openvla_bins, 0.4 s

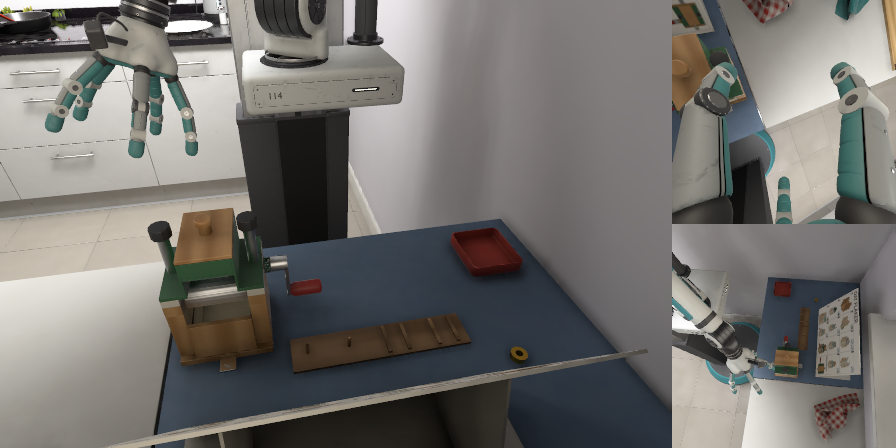R -302 -134 584, -30 91 29, -53 -41 75, 158, tips 0 -90 147, 85 -28 147, 53 73 147, -53 73 147, -85 -28 147. Base. Camera 534, -1 -80 -60

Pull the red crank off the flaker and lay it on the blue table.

125 130 128 128 128 128 255 128 128 128 128 128 128 128 128 128 128 128 128 128 128 128 125 139 128
